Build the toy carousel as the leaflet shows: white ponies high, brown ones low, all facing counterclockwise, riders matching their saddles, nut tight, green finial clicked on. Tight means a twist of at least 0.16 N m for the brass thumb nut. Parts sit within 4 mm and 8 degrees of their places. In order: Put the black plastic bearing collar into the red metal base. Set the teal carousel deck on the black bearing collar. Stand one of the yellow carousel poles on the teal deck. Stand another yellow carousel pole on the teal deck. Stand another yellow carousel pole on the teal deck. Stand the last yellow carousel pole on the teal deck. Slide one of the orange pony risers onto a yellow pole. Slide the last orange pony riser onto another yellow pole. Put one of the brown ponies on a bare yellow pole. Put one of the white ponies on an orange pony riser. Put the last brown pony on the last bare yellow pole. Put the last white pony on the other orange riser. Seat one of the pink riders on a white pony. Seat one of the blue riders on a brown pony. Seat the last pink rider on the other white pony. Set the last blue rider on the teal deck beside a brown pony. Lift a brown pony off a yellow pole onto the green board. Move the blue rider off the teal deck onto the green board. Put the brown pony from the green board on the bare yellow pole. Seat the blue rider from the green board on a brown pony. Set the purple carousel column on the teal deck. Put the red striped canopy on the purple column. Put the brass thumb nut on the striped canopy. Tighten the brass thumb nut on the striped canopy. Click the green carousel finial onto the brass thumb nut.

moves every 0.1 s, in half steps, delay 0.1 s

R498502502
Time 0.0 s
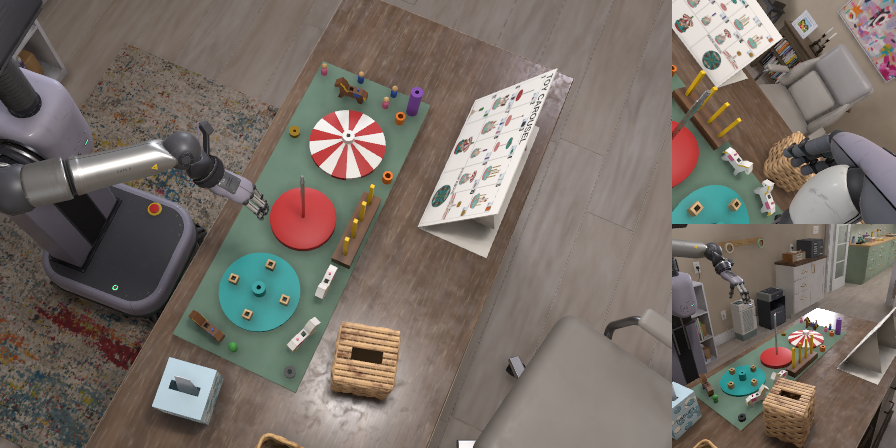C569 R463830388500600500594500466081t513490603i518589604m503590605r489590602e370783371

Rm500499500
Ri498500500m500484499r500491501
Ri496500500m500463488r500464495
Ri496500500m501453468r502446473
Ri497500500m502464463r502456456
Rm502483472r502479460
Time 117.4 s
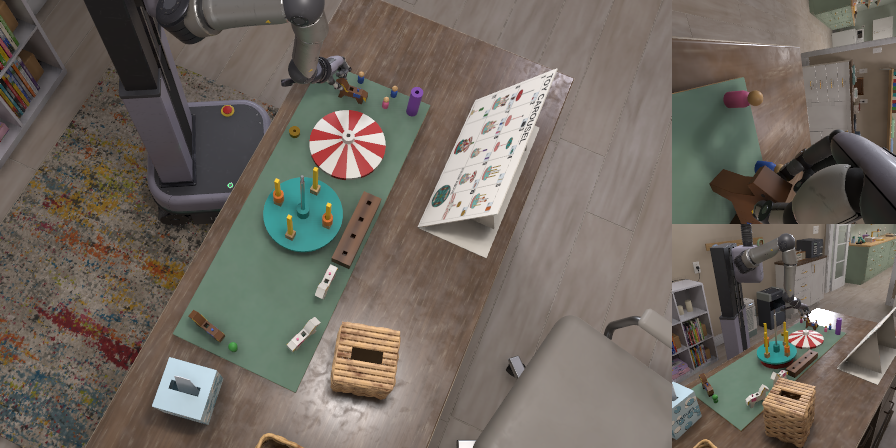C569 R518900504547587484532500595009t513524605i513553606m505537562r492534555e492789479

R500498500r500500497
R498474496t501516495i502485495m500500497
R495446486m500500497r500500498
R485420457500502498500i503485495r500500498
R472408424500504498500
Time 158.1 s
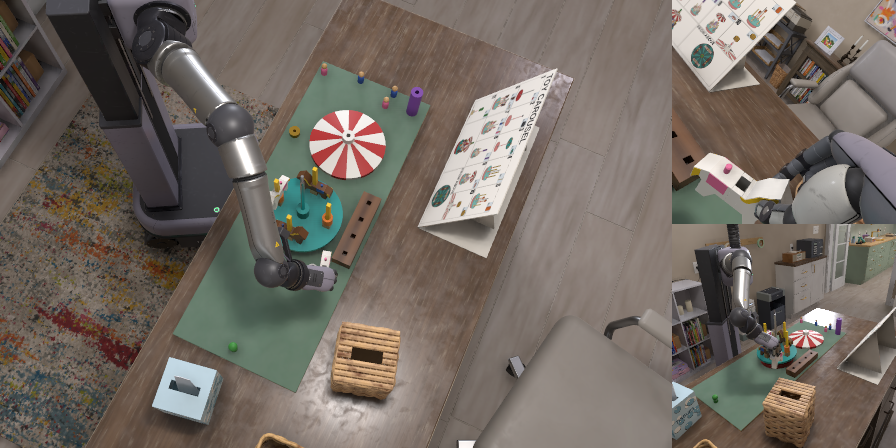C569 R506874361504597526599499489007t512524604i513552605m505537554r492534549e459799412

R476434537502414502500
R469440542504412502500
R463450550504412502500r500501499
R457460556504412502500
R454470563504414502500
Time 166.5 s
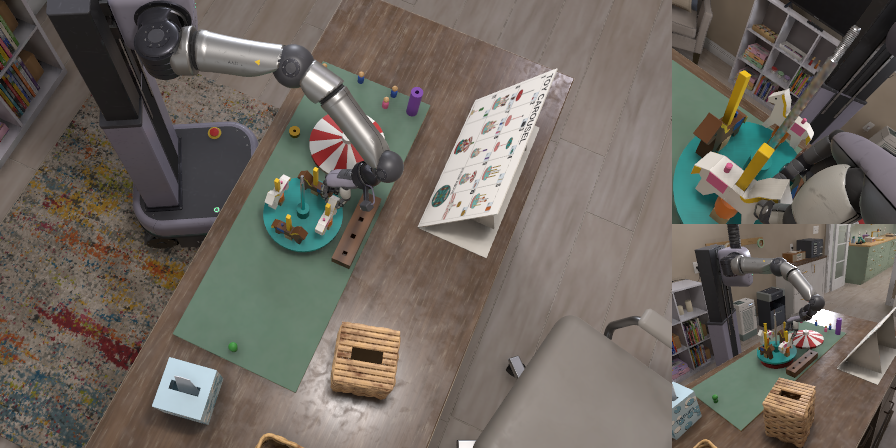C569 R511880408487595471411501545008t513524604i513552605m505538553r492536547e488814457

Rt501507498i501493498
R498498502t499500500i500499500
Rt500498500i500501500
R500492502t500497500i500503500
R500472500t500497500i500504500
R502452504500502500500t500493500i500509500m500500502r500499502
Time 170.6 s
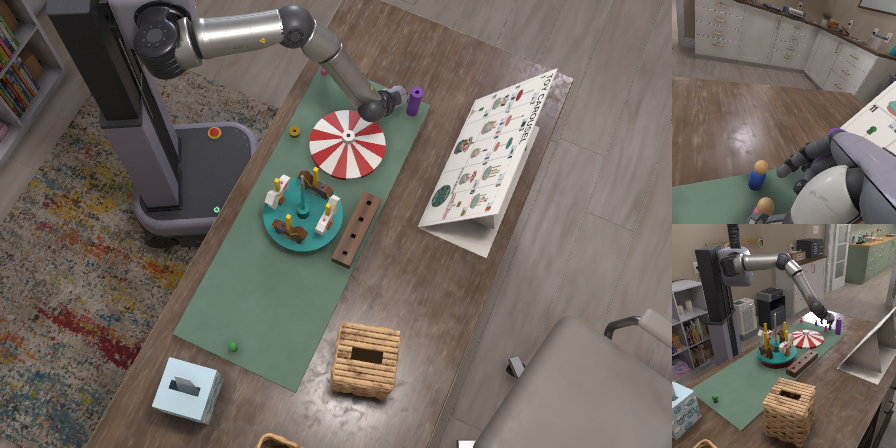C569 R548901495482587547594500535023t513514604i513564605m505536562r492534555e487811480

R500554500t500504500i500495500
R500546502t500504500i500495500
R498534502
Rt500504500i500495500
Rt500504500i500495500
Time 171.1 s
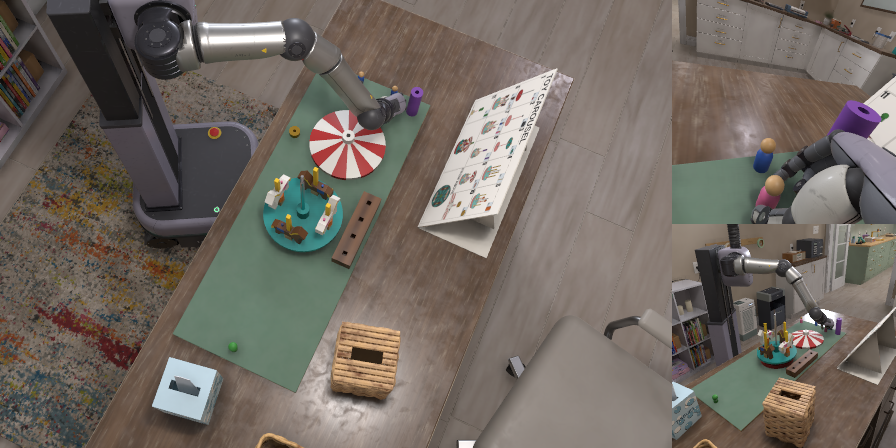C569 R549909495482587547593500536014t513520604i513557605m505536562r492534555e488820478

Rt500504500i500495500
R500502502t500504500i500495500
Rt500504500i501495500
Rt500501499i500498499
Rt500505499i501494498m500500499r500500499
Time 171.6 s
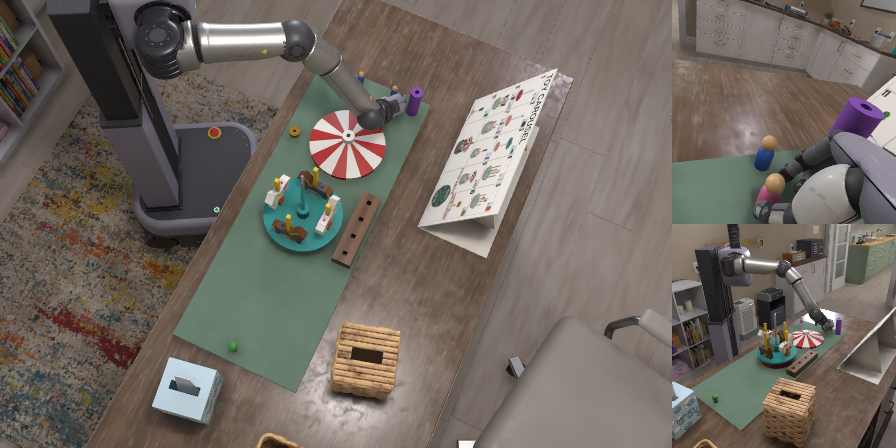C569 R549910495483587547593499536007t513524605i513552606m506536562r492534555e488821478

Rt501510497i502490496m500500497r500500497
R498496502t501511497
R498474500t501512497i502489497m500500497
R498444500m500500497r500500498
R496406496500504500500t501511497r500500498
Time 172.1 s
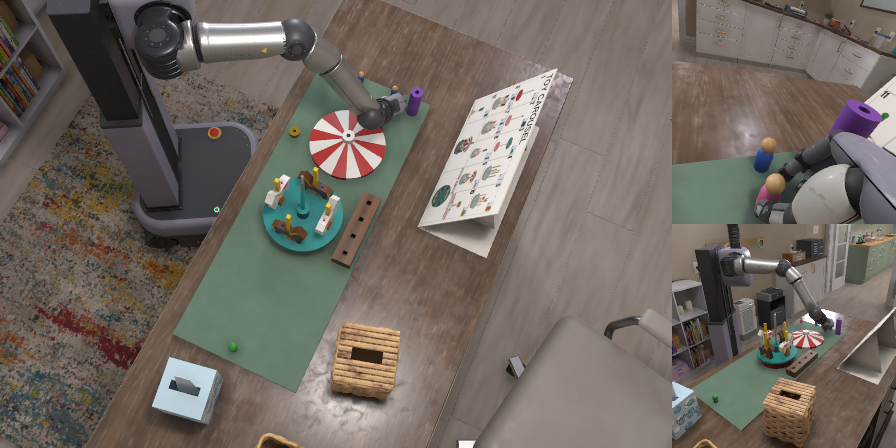C569 R549908495483587547593500536006t513525604i514551605m506537559r492534552e488820478

R493376488500508500500i501489496m500500497r500500498
R484358467500512500500
R471352442500516502500m500500497r500500498
R459360415500520502500
R450374393500522502500
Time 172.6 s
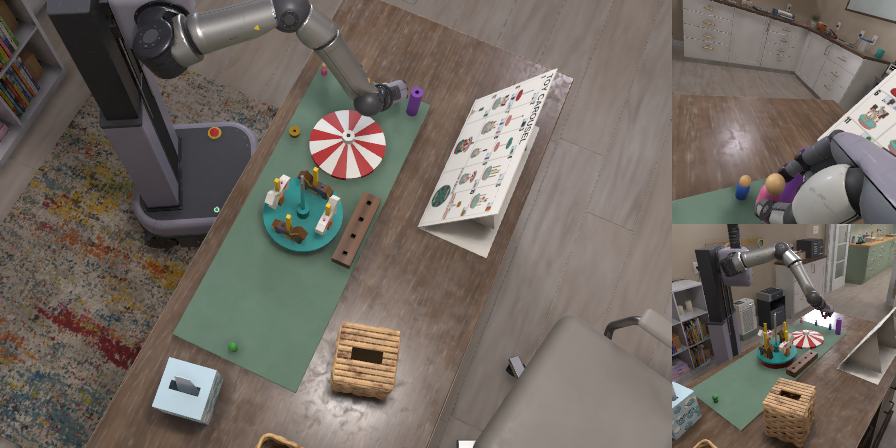C569 R546884489486587548596499529006t513525604i514550605m506537555r492534550e485799481

R441394376502522500500m500501499r500501498
R436412364502522500500
R432424356502522502500
R431432352500522502500
R431434350500522502500t502511497m500500499r499501499
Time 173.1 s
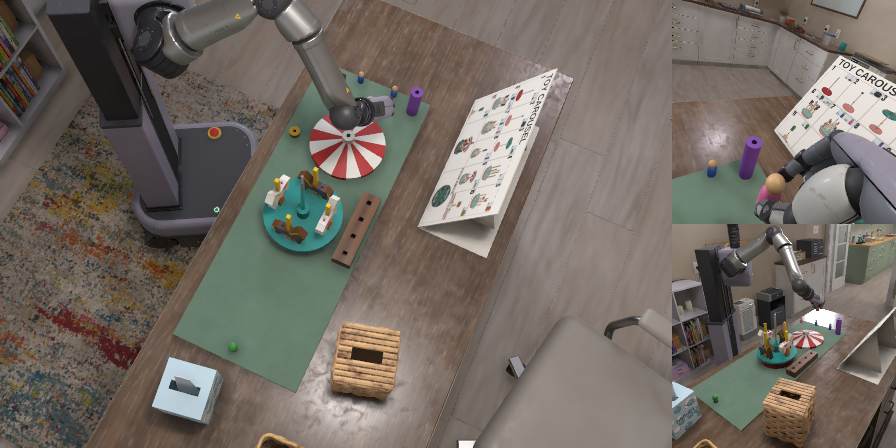C569 R536864464493586550599499514006t513525604i514550605m506538553r492535547e478779475

R429436350500522500500
R431436350500522500500
R429436352500522502500
R431438352500522502500
R431440352500522502500
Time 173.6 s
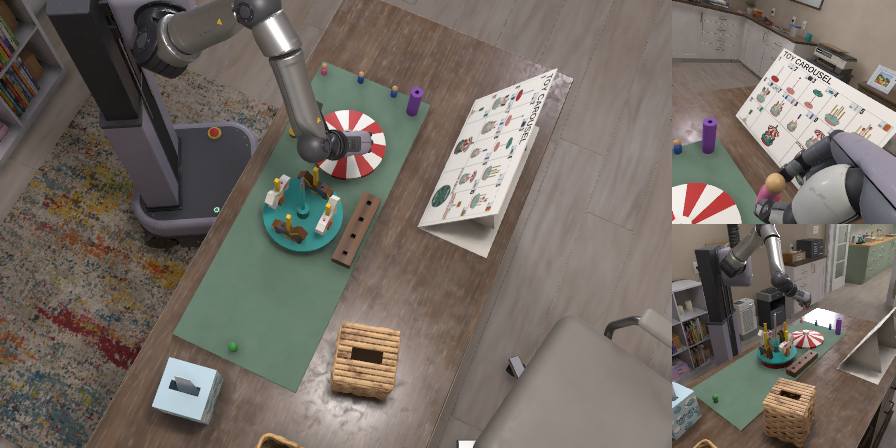C569 R523851434501586550600500499006t513525604i514550605m506538552r491536546e472770462

R429454348500522500500
R429478348500522500500
R436526362500522500500
R447576385500520500500
R462618424500516502500
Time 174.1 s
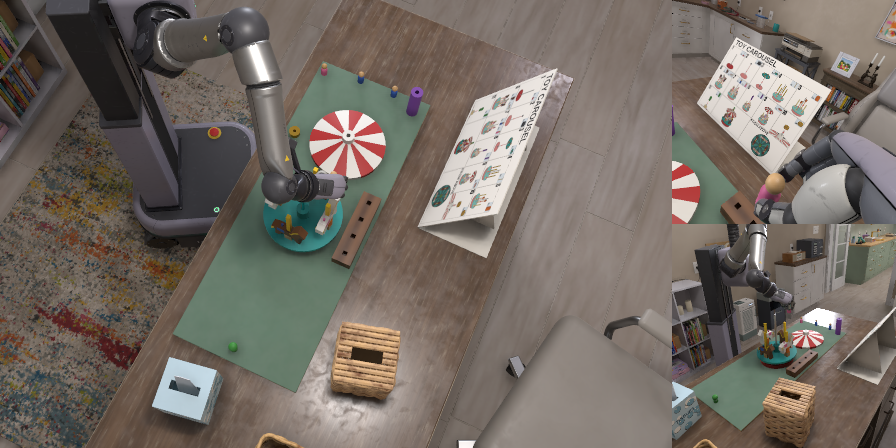C569 R510846405508586550599500484006t513525604i514550605m506538552r491536546e467770446

R478638459
R489636483498506500500
R496618496
R498582500
hold
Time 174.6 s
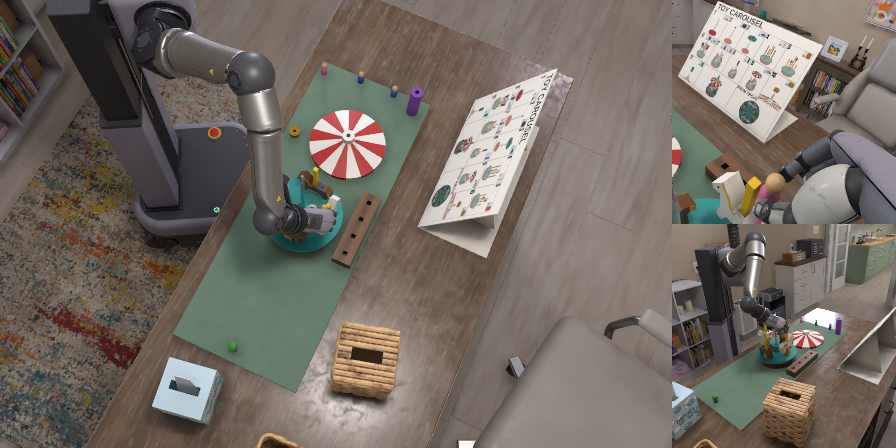C569 R506870397511586550598500479006t513525604i514550605m506538552r491536546e469783431

hold
hold
hold
hold
R500504502496500502500
R500508502494500504500
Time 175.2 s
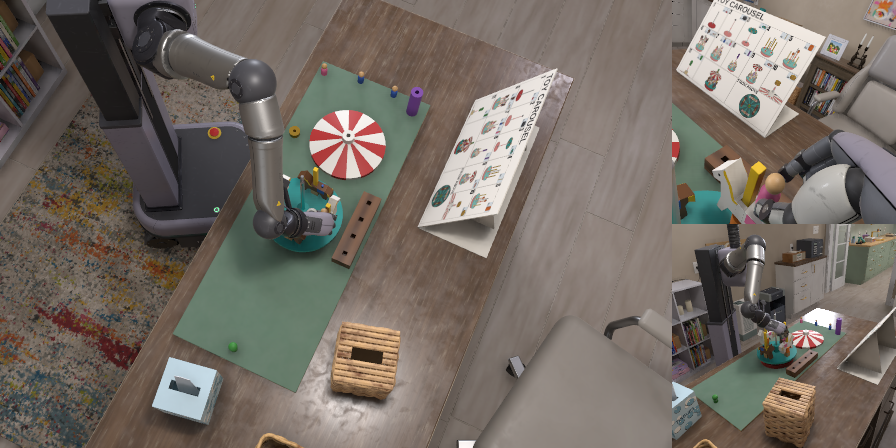C569 R506874397511586549598500478006t513525604i514550605m506538552r491536546e470786429

R500510502
R500514502
R500514502
R500516502
R500516502
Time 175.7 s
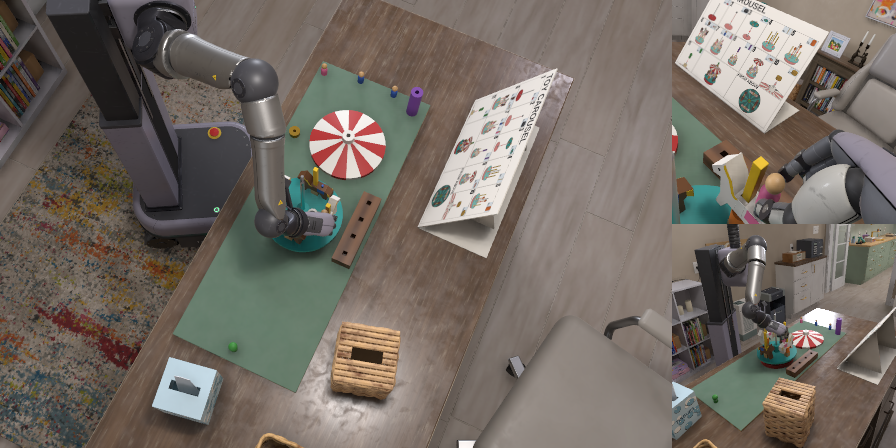C569 R507876397510588547598501478006t513525604i514550605m506538552r491536546e471787430

R500516502
R500514502
R500512502
hold
R498506502
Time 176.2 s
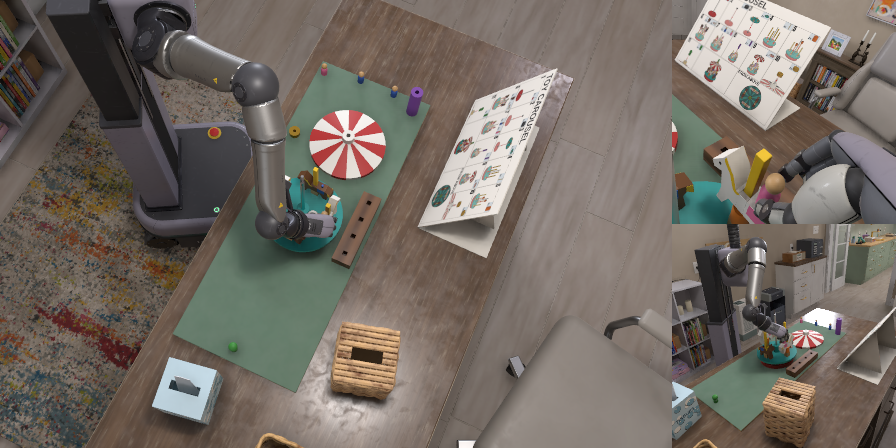C569 R507879398510588547598501478006t513525604i514550605m506538552r491536546e471789429

hold
hold
hold
R500500502t502508498i501492497
R500498502t500503499i500497499
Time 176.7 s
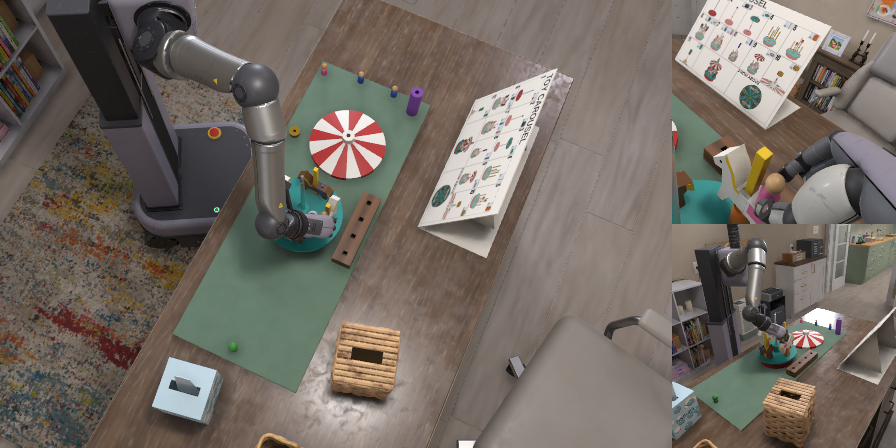C569 R507879398510588547598501478006t513525604i514550605m506538552r491536546e471789429

Rt500499500i500501500
R500492502t500498500i500502500
R500472502t500497500i500503500
R502446504t500496500i500504500
R513416521500496500500t500489500i500513500m500499504r500499504
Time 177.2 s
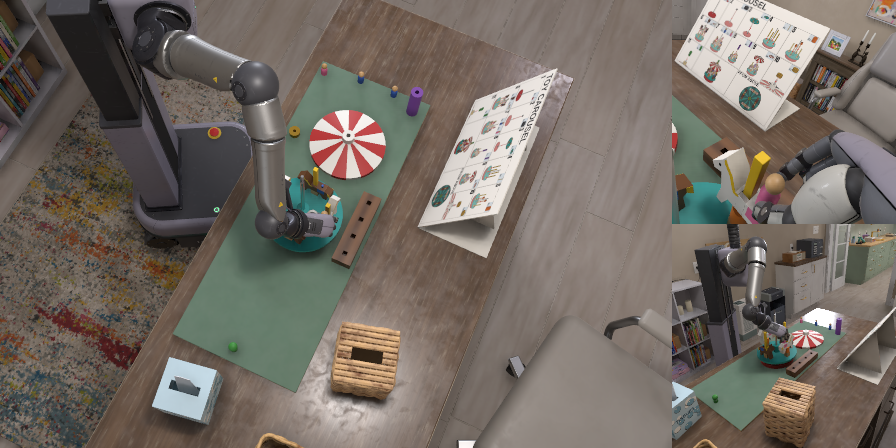C569 R507877397510588547598501478011t514522604i513553605m506538552r491536546e471788430

R527402544500490500500t499491500m500499505r501498506
R553416579500482500500t499494500i499508500m500500505r501498507
R576448611500476500500m500500505e511458579
R594486634502472500500m500500505r500500503
R600514644502470500500
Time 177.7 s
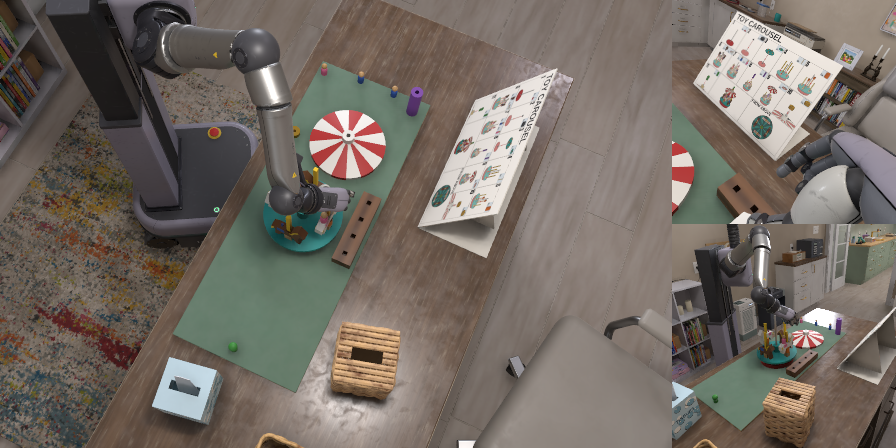C569 R515862409505588548599501487025t513513604i513565606m506537559r492533554e472778441

R599530648502468500500
R593536652500468500500r500500501
R583538657500468498500
R571540662500468498500
R554542667502468498500
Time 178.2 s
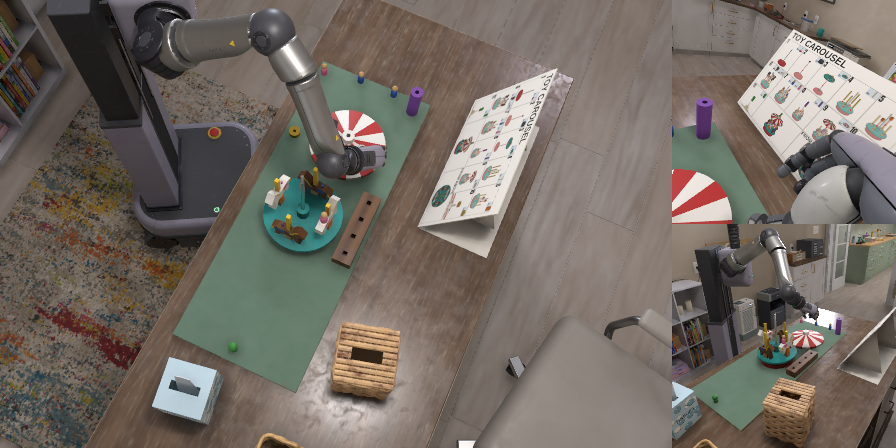C569 R533867438495588548600501509025t513513604i512565606m506537562r492534555e478781455

R538542671502468500500
R520542675502468500500
R504540677502468500500
R488542678502470500500
R478542675502470498500
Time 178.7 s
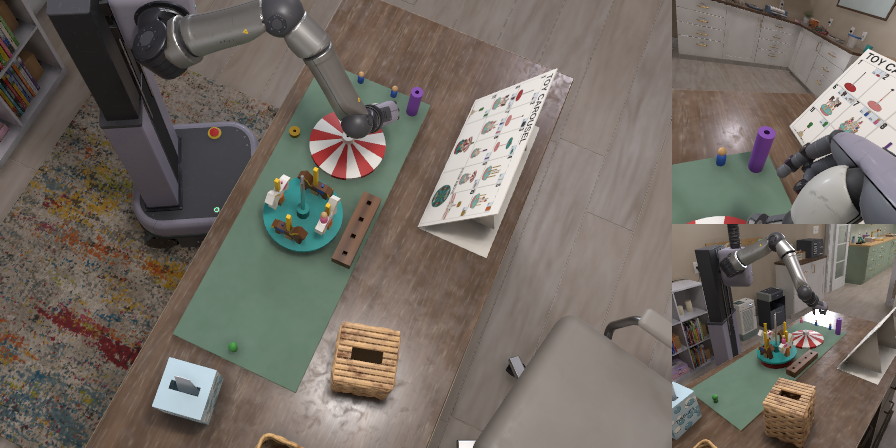C569 R539875472484587547595501530025t513513604i512565606m506537562r492534555e482786470

R472548673500470498500
R470556669500468500500e496520560
R471570655500468500500e506534538
R474584635502468500500e513548519
R480594597502474500500e520562501
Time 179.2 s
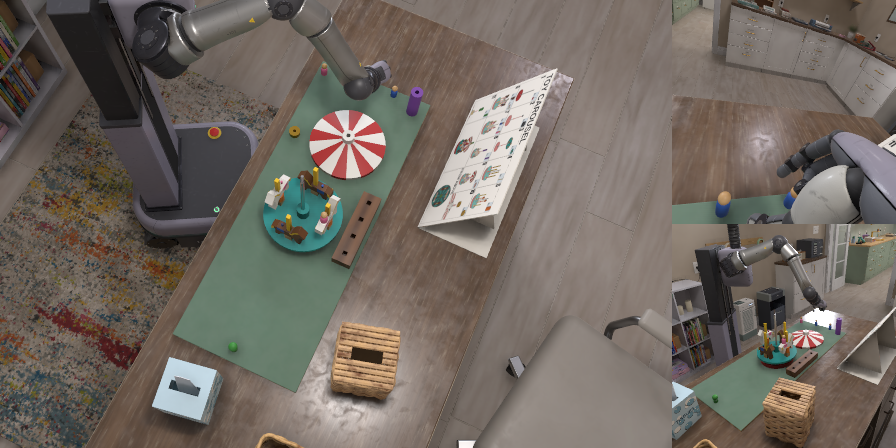C569 R534886504475587543587501549025t513513604i512565606m506537562r492534555e482791483

R488594563502482500500e520568493
R494570532e514550493
R495542514500496498500
R498516506500498498500
hold
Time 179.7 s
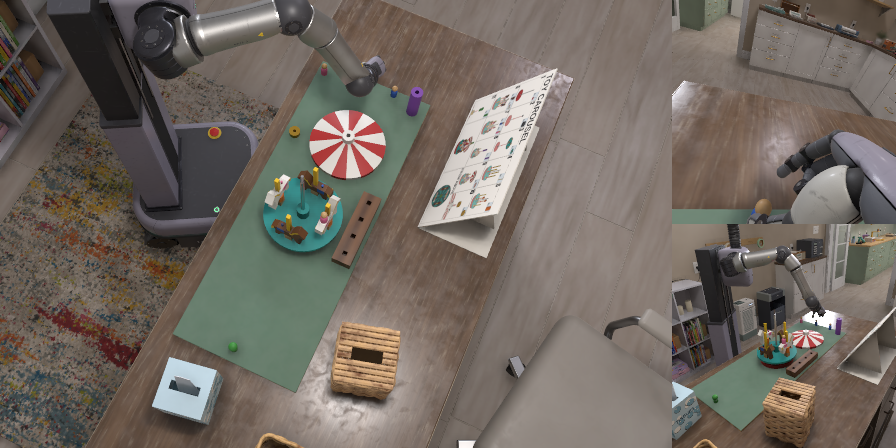C569 R532899514470586541581500558025t513513604i512565606m506537562r492534555e486803483

hold
hold
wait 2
R498520500t500505500i500494500
R498538500
R498552500t500505500i500494500
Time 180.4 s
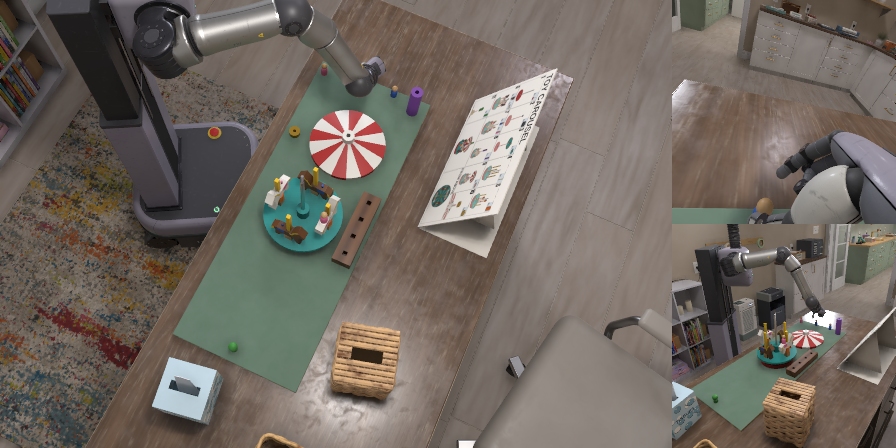C569 R532901515471587541581500558022t513515604i512563606m506537562r492534555e486804483

R500556500t500504500i500494500
R500546500t500504500i500494500
R500534502t500504500i500494500
R498520502t500504500i501494500
Rt500505500i501494500
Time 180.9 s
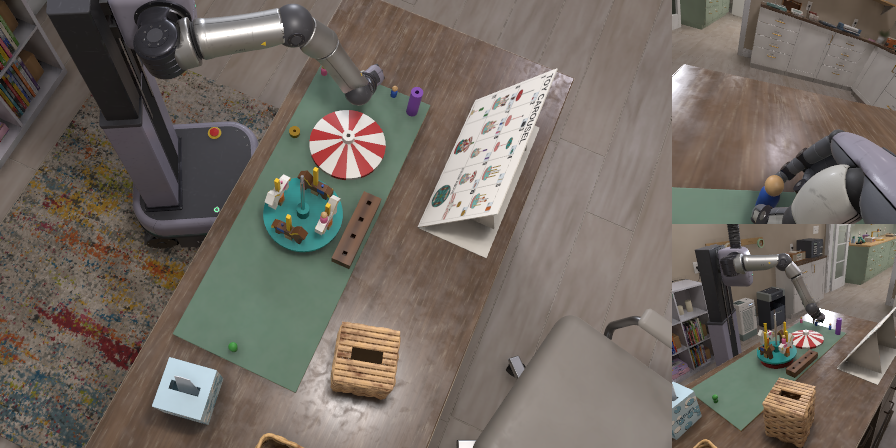C569 R532909514470587541581500559012t513521605i513554606m506537562r492534555e487812482

Rt500505500i501494500
Rt500501500i500498500
Rt500504499i501494498
Rt500509497i501490496m500500498r500500498
Rt501512496i502488495m500500497
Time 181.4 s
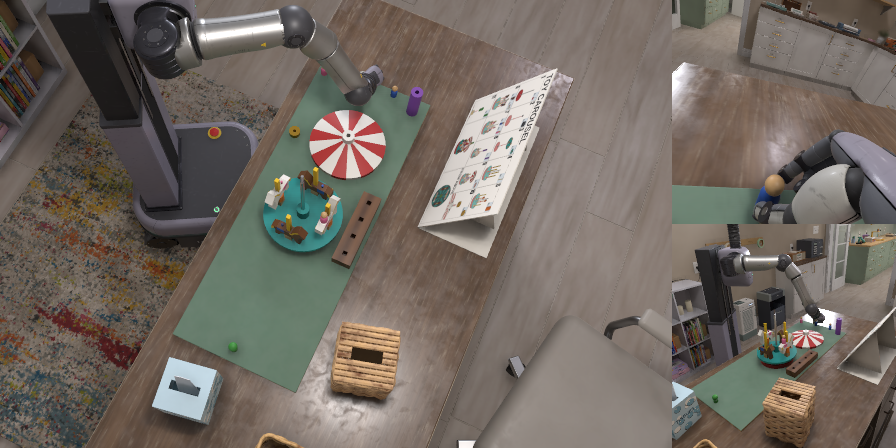C569 R532910514471587541581500558008t513523605i513550606m506537562r492534555e487813482

Rr500500497
R500498500t501513497i502488496m500500497
R498476496r500500498
R497448488500498498500m500500497r500500498
R488424461500492498500
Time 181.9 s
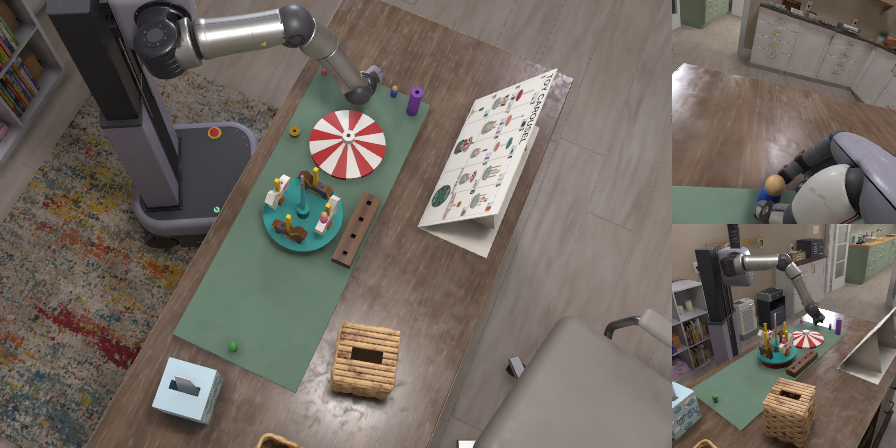C569 R532909514471587541581500558007t513524604i513549605m506537558r492534552e487813482

R478410429500484500500t501512497m500500497r500500498
R470406396500478500500
R463408374500474500500m500500498r500500498
R460412361500472500500
R456416355500470502500
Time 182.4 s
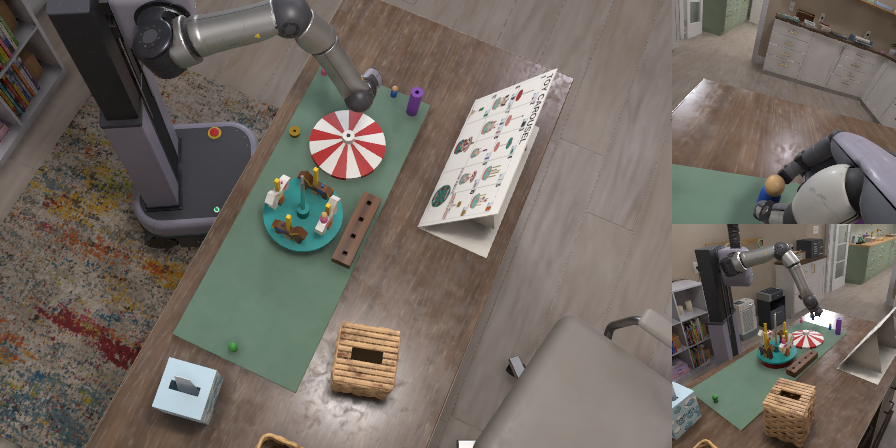C569 R528891498467587537574499567007t513524605i513549606m506537554r492534549e486798477

R457418353500470502500m500501499r500501499
R455420353500470502500
R455420353500470502500
R455420351500470502500e478462431
R457420351500470502500r500501499
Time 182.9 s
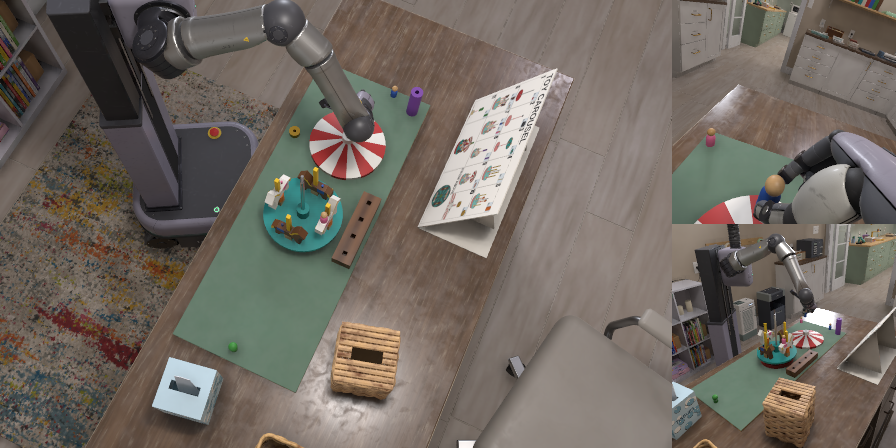C569 R519875469461587530560499580007t513524605i513549606m506538553r492535548e483788465

R457420351500470502500
R455424349500470500500
R455434349500470500500
R455466351500472500500
R456506359500476502500
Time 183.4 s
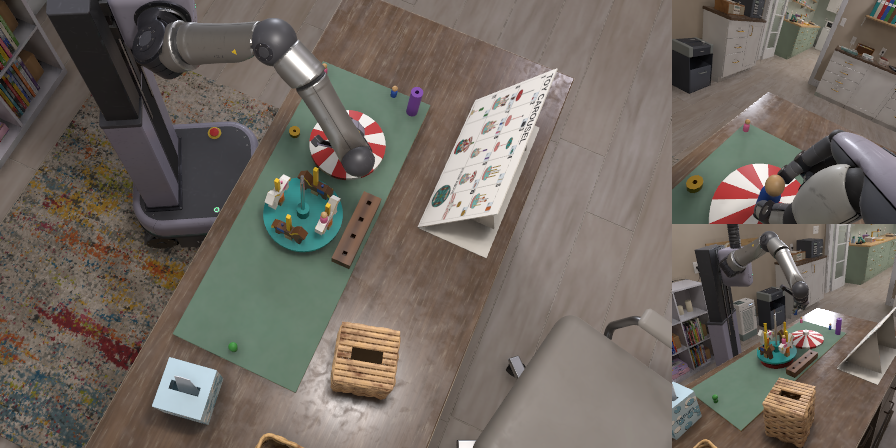C569 R511860439456587522543499590007t513524605i513549606m506538553r492536547e479784451

R468560398500482502500
R479602441e509580448
R489620477e510578467
R496612494
R498578500
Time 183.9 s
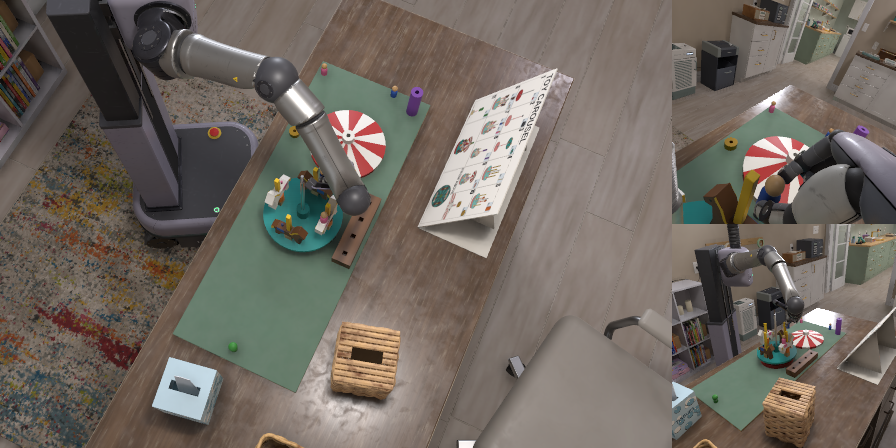C569 R506874423453587518534499594007t513524605i513549606m506538553r492536547e480798439

R498544500
R498518502
hold
hold
hold
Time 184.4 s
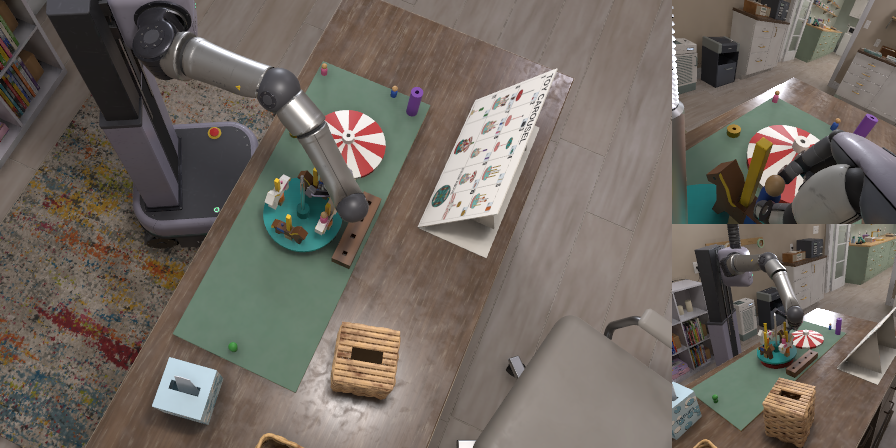C569 R506881423453587518534499594007t513524605i513549606m506538553r492536547e481805437

R500504504498500500500
R500506506496500500500
R500510508
R500512506
R500512504
R498514502
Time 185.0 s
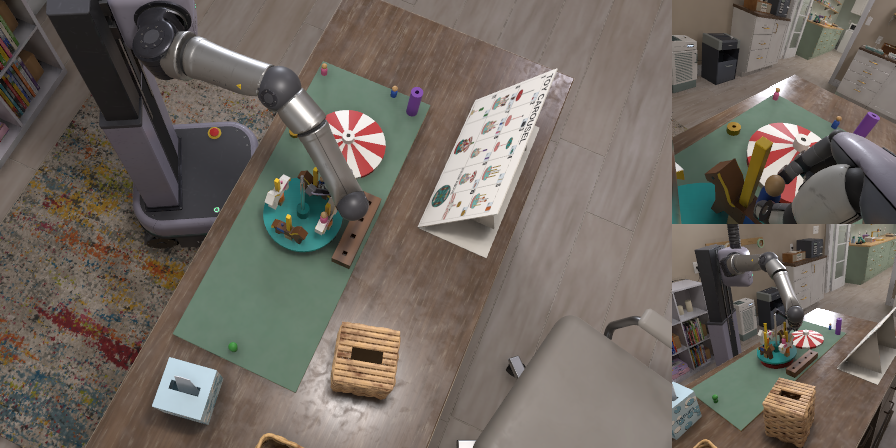C569 R506882424453587516534500594007t513524605i513549606m506538553r492536547e481805438

R498514500
R498516500
R500514502
R500514502
hold
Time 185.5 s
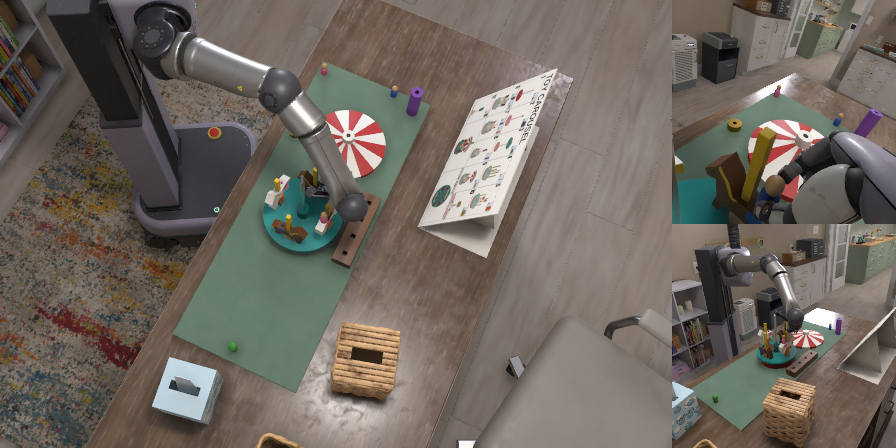C569 R506885423453587516534500594007t513524605i513549606m506538553r492536547e482807438

hold
hold
hold
Rt501506498i501494498
R498500502t500499500i500499500
R498498502t500498500i500502500
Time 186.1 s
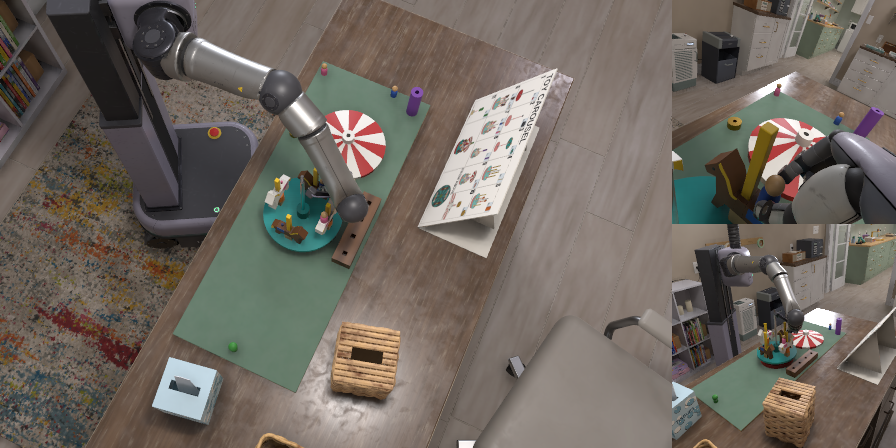C569 R506886424453587516534501594007t513524605i513549606m506538553r492536547e482808438

R500492500t500498500i500503500
R512476497t500497500i500504500
R524452495t500493500i499510500m500500502r500499502
R530422506500502500500t500490500i500513500m500501503r500499504
R525400525t500493500m500500504r500499504
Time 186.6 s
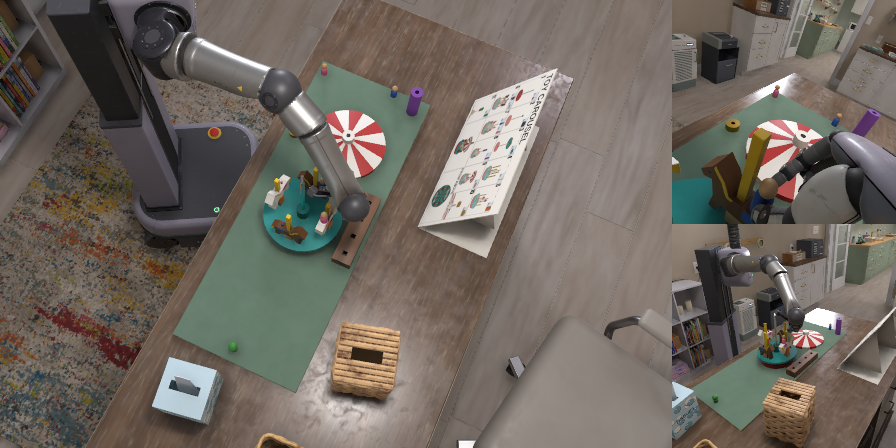C569 R508883423454587516534501594014t513519605i513555606m506538553r492535547e482806438

R514414573500508500500t500497500m499500505r500499505e497404548
R501444618500512500500i500502500r500499505e496396574
R493486654500514502500m500499504e497410590
R490516668500516502500m500499503
R488536672500516502500
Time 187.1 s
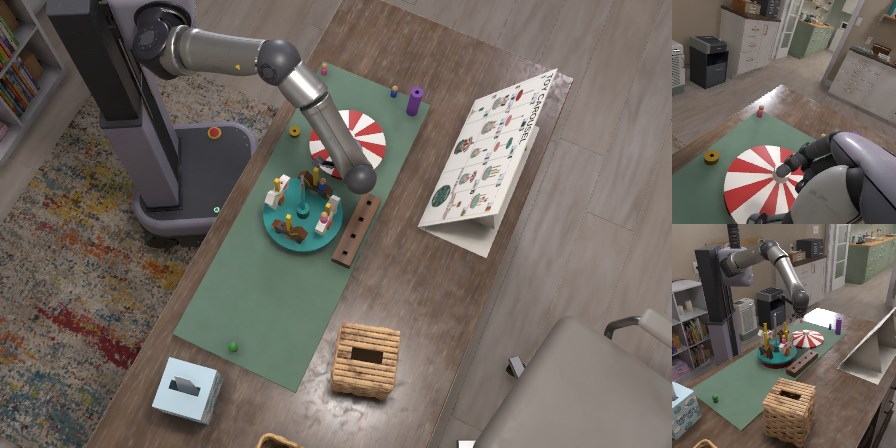C569 R511869437454587519539500592026t513513605i513565606m505538560r492533555e481791448

R488544670502516500500
R488548670502516500500m500500501
R488550670500516500500
R488552672500518500500e496488576
R488552672500518500500
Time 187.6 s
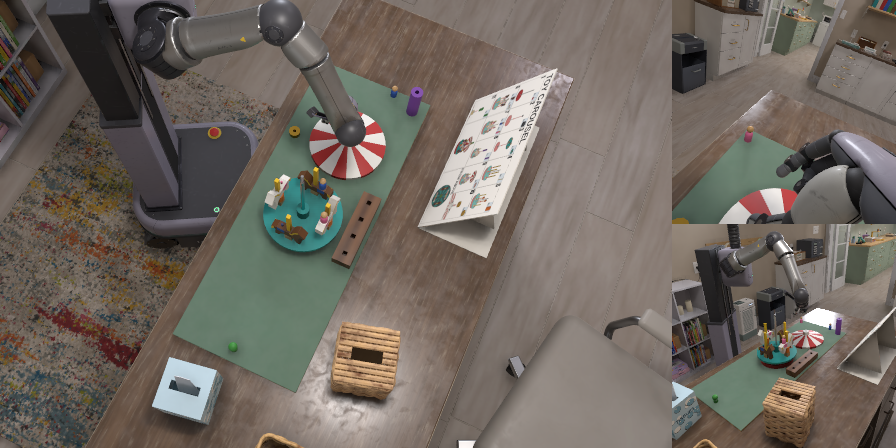C569 R509877471456587524548500588026t513513605i513565606m505537562r492534555e482785465

R488554670500518500500
R486556667500516500500
R487560659500516500500
R487564648502516500500
R491572618502514498500
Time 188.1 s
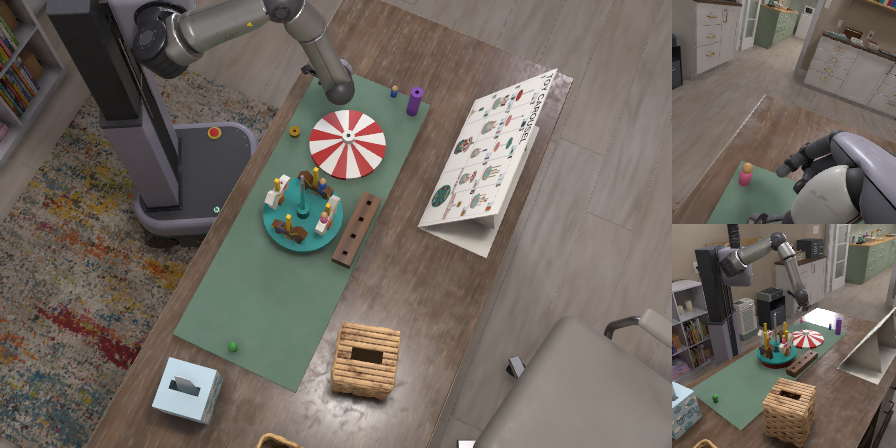C569 R507888503459586529558501582026t513513605i513565606m505537562r492534555e481787480

R493574586500510498500
R495556550500506498500
R496534526
hold
hold
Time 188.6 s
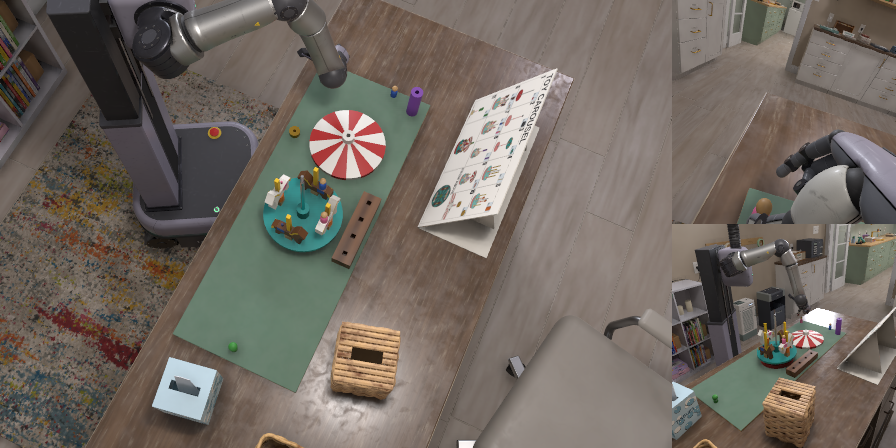C569 R506899520461586532563500578026t513513605i513565606m505537562r492534555e483796486

hold
hold
R502520500t500506500i500494500
R502538500
R502552498i500494500
R500556500t500505500i500494500
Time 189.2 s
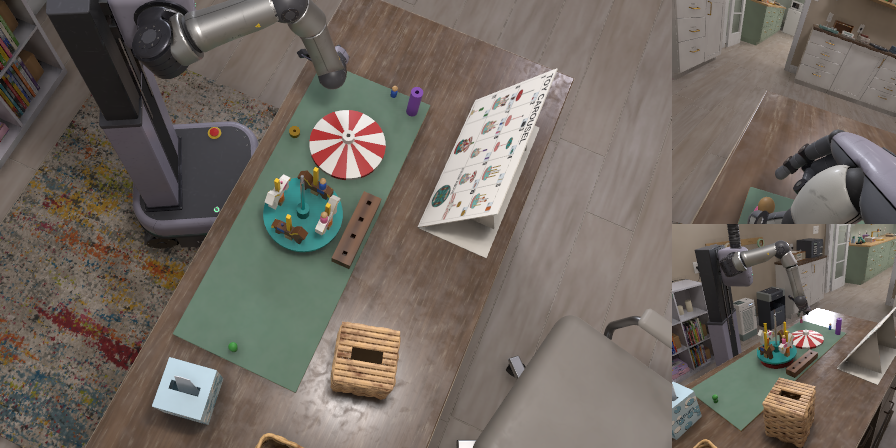C569 R506902521461586532563500577020t513517605i513561606m505537562r492534555e484798486

R500546500t500505500i500494500
R500534500t500505500i500493500
R500520500t500505500i500493500
Rt500505500i501493500
R498506502t500505500
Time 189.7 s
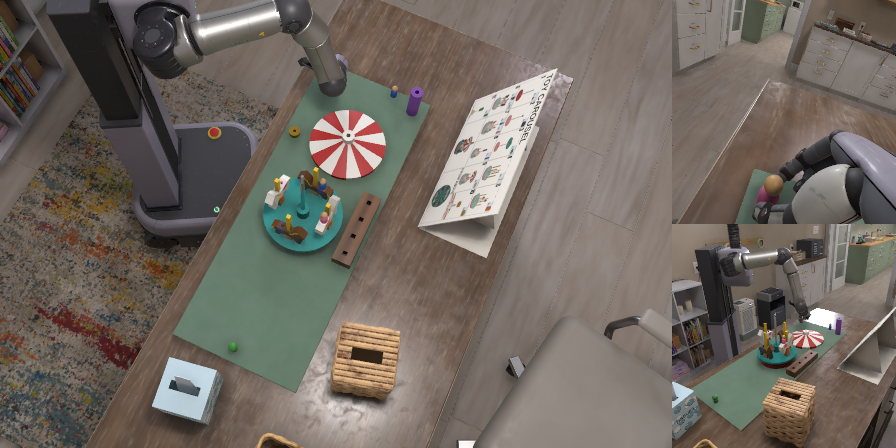C569 R507910520461586532563500577009t513523605i513553606m505537562r492534555e485806486

Rt500504499i501494498
Rt500508497i501490496m500500498r500501498
Rt501512496i502487495m500500497r500500497
hold
Ri502489496m500500497r500500498
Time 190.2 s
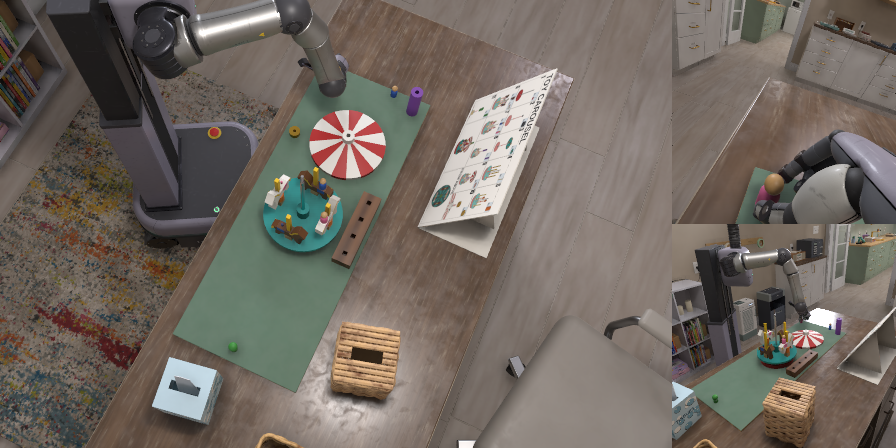C569 R507910520461586532563500577007t513524605i513550606m505537561r492534554e485806486

R498498500500502500500i501489496m500500497r500500498
R498480498500504500500r500500498
R498460496500510500500
R495448484500530500500m500500497r500500498
R490448471500554500500
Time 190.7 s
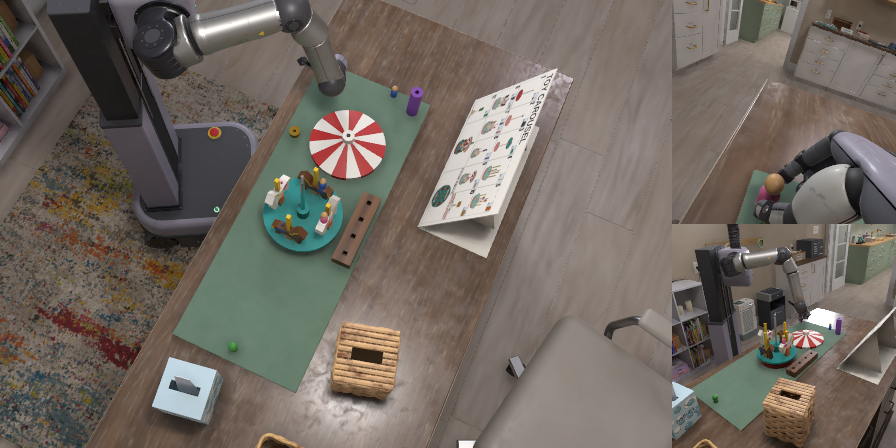C569 R507908520462586533565500576006t513524605i513550605m505537557r492534551e485804486

R483450455500578500500
R477454445500590500500m500500498r500501498
R474458434500596500500
R472460428500596500500e472438506
R472462424498598500500e469446518
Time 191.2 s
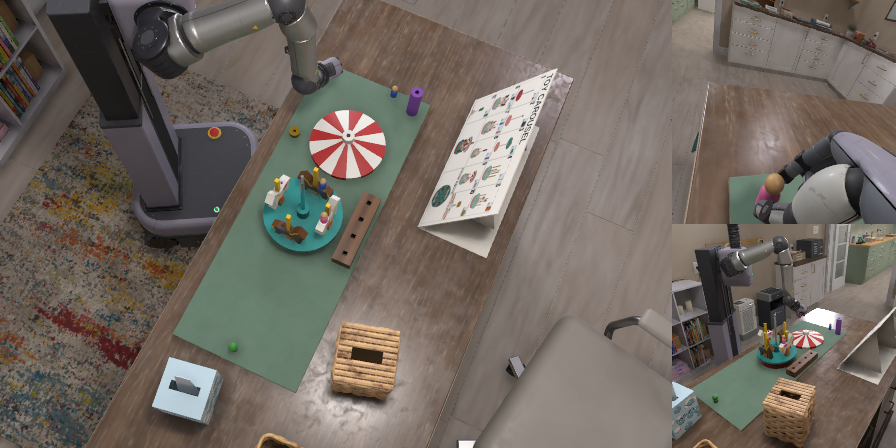C569 R505898513481586547592499538007t513524605i513550605m505537554r492535548e482790481

R473464420498598500500m500501499r500501499e471450520
R473466420498600500500e471454520
R473468420498600500500e471458518
R473468422500600500500e476460499
R472468424500598500500e481460483
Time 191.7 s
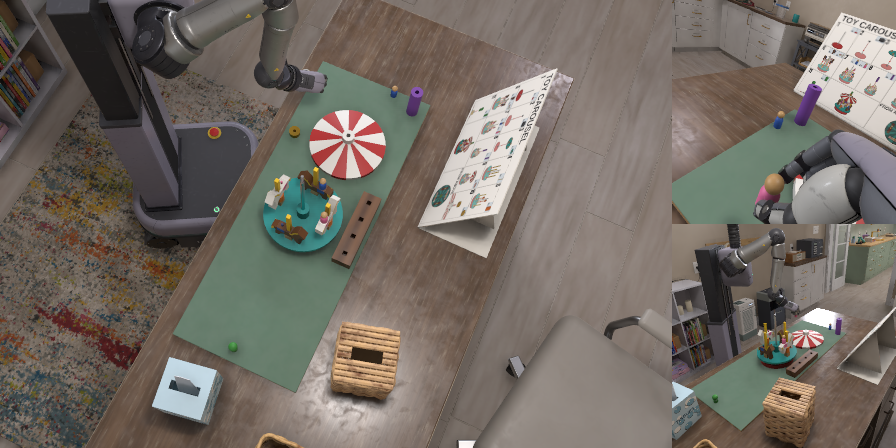C569 R500890498514586549596500473007t513524605i513550605m505538553r492536547e478782484

R474470426500600500500e481460479
R476472428500600500500
R476472428500600500500
R474468430500598500500
R474468430500598500500
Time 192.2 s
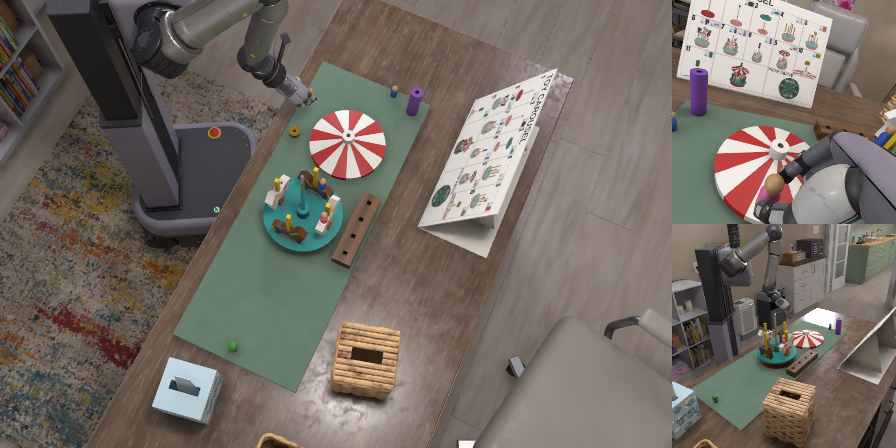C569 R497884482541586530559500419007t513524605i513550605m505538553r492536547e475777482

R476468430500600500500
R478470431500600500500
R480470431502600500500
R480470431502600500500
R480470431502600500500
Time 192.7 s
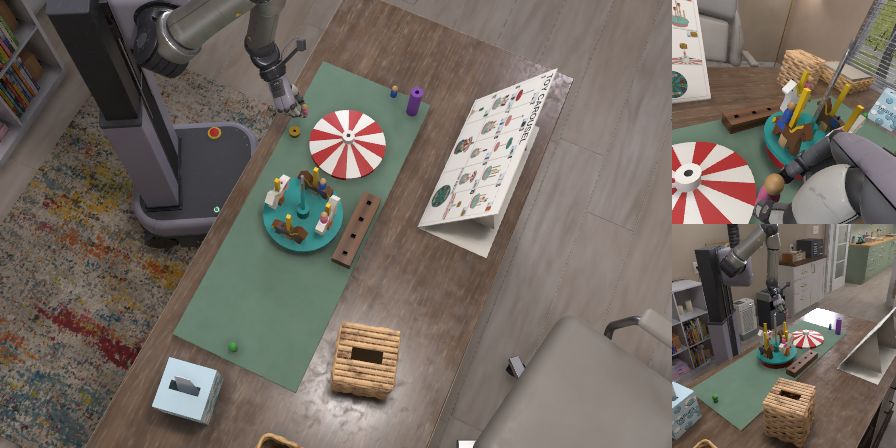C569 R492877467550586498497500400007t513524605i513550605m505538553r492536547e471770477

R480468431500600500500
R482468431500600500500
R482468429500600502500
R482470429500598502500
R482472427500598502500
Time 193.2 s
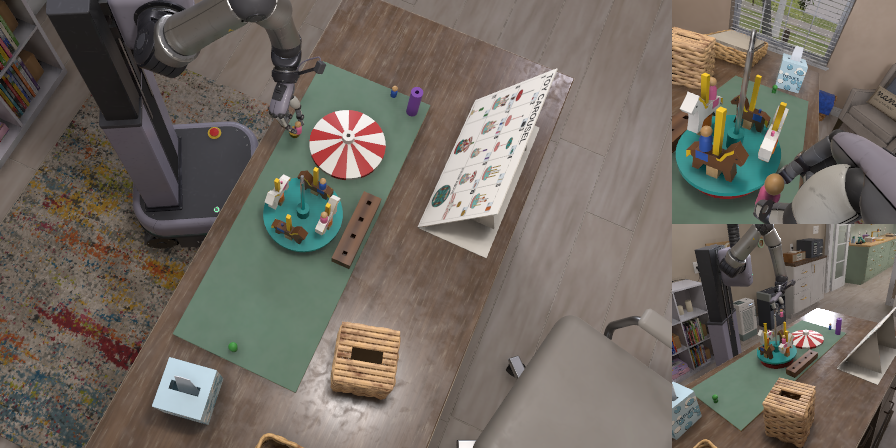C569 R489870452539586468435501424007t513524605i513550605m505538553r492536547e469768463

R484472427500598500500
R484472425500598500500
R485474423500598500500
R485478423500598500500
R485486423500596502500
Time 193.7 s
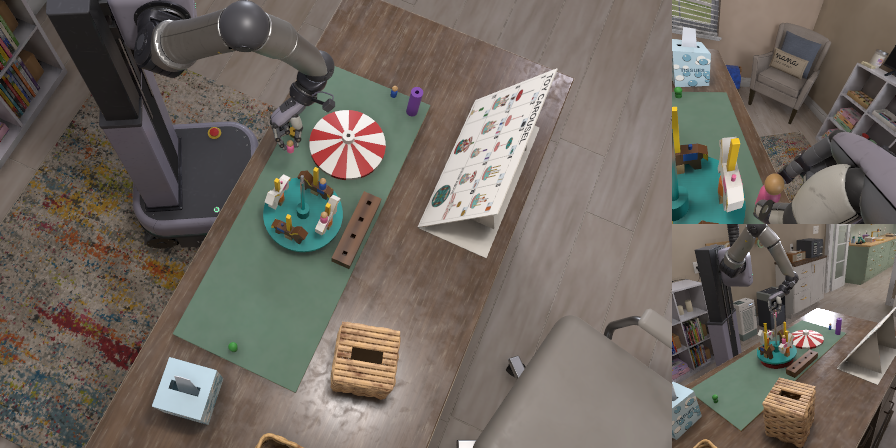C569 R485864436510587452402501480007t513524605i513550605m505538553r492536547e466768447

R484506431498582502500
R487528443498562502500
R490558463498538500500
R495576482
R496566496
